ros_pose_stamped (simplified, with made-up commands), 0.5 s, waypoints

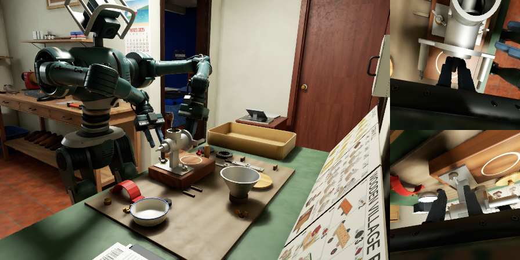R 383 -30 128, 64 -22 -73, 33 94 0, 33. L 481 39 156, -1 -31 -95, -100 4 0, 12. Base. Camera 1022 -749 450, -53 81 -27, 83 55 3
right_pose: {position: {x: 0.3832, y: -0.0296, z: 0.1283}, orientation: {x: 0.156, y: 0.918, z: -0.060, w: 0.360}}
right_gripper: {position: 0.0329}
left_pose: {position: {x: 0.4807, y: 0.0393, z: 0.1559}, orientation: {x: 0.685, y: -0.712, z: 0.107, w: 0.113}}
left_gripper: {position: 0.0118}
base: {forward: 0.0000, left: 0.0000, turn_left: 0.000}

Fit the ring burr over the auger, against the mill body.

right_pose: {position: {x: 0.3833, y: -0.0300, z: 0.1282}, orientation: {x: 0.156, y: 0.918, z: -0.060, w: 0.360}}
left_pose: {position: {x: 0.4806, y: 0.0380, z: 0.1582}, orientation: {x: 0.685, y: -0.712, z: 0.107, w: 0.113}}
left_gripper: {position: 0.0238}
base: {forward: 0.0000, left: -0.0001, turn_left: 0.000}
